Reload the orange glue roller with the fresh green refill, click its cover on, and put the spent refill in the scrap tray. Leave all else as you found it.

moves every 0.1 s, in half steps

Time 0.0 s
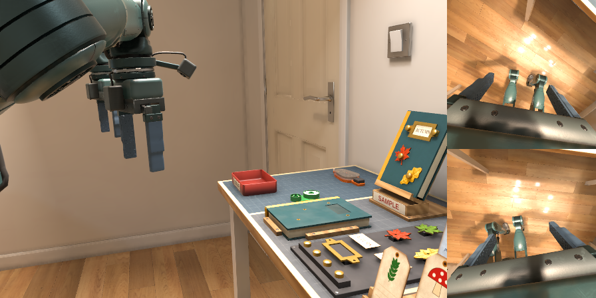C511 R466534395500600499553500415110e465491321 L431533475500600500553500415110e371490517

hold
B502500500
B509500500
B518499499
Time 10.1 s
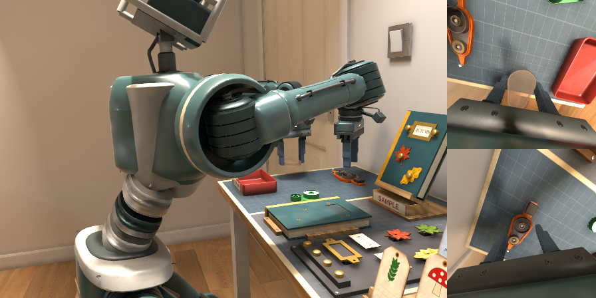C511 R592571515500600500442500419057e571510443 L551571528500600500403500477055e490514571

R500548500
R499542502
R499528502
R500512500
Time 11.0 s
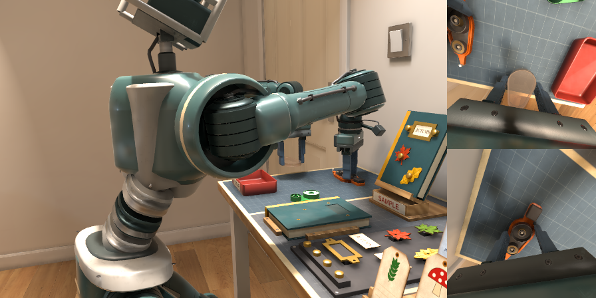C511 R592580515500600500442500418053e571515444 L551571528500600500403500477055e490514571

R500500500500500500496
hold
R500500500500500500496
hold
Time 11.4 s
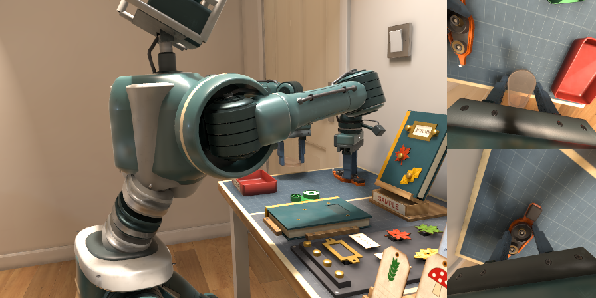C511 R592580515500600500442500418045e571515444 L551571528500600500403500477055e490514571

R500500500500500500496
hold
R500500500500500500496
hold
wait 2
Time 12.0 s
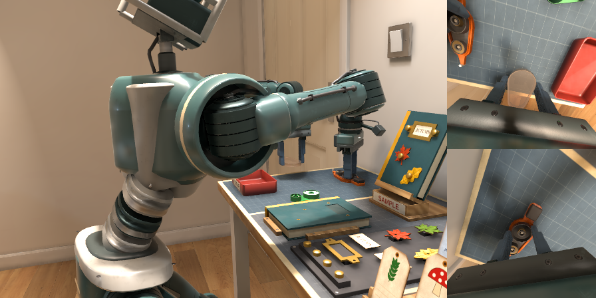C511 R592580515500600500442500418040e571515444 L551571528500600500403500477055e490514571

R500488500
R500466500
R500448487
R501438469
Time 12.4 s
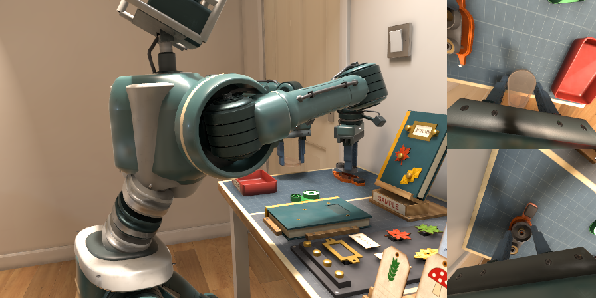C511 R591572513500600500443500418040e572511442 L551571529500600500403500477055e490514571

R502440444
R500444423
R500450408
R500452404
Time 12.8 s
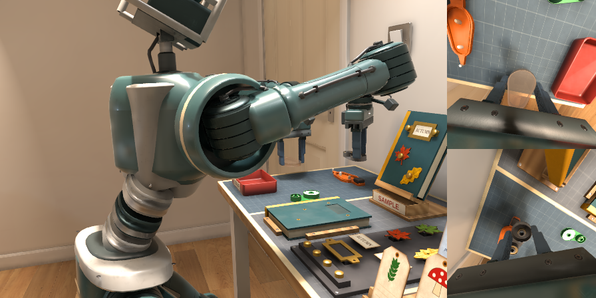C511 R592560496500600501443501418040e576503425 L551571528500600500403500477055e490514571

R491456405
R478458406e500470404
R459462415499496502500
R436468429499490502500
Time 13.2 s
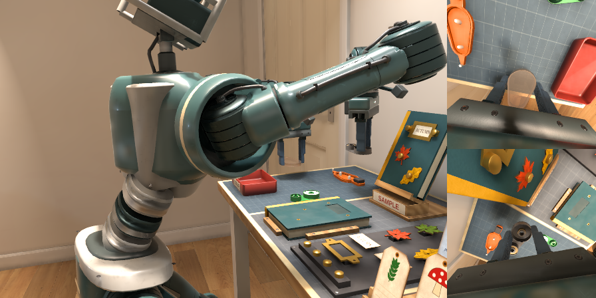C511 R585551477500600501444501417040e577497404 L551571528500600500403500477055e490514571

R417480450498486501500
R402490473498482501500
R396504498499478502500e494484505
R399514522500478500500
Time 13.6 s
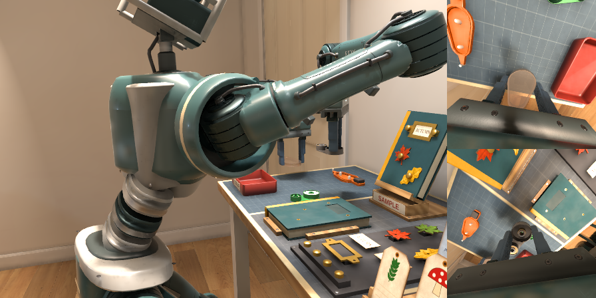C511 R564550472500600500457500410040e575494397 L551571528500600500403500477055e490514571

R404522540500480500500
R409528552499480502500
R415532560499482502500
R422534566499484502500e488498595
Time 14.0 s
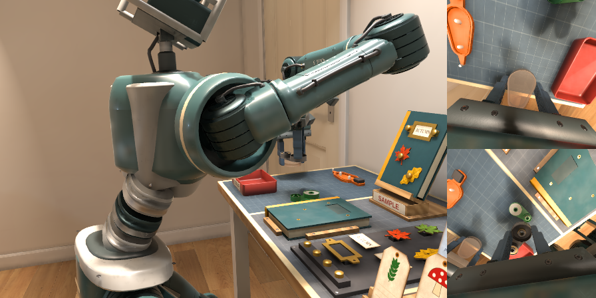C511 R545556484500600499470500405040e575492413 L551571528500600500403500477055e490514571

R427534570502486501500e481500597
R429534571502488501500e478508596
R432536574502488501500e471512596
R436536575502490501500
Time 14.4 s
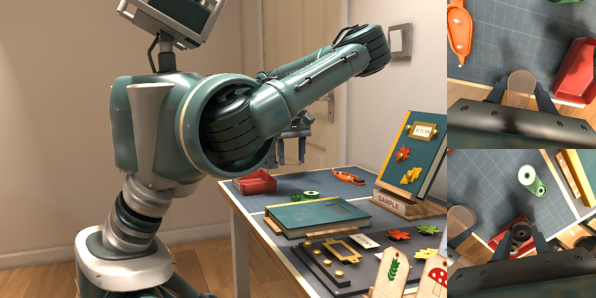C511 R529564500500600500479500402040e569493435 L551571528500600500403500477055e490514571

R448532564502492501500
R460524549500492500500
R476514530
R490506512502498501500
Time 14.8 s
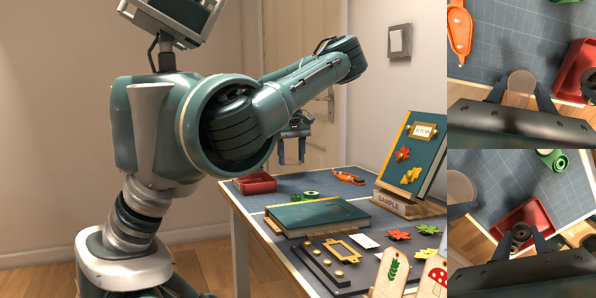C511 R522569509500600500484500401040e563497449 L551571529500600500403500477055e490514571

hold
hold
R500502500
R501520498
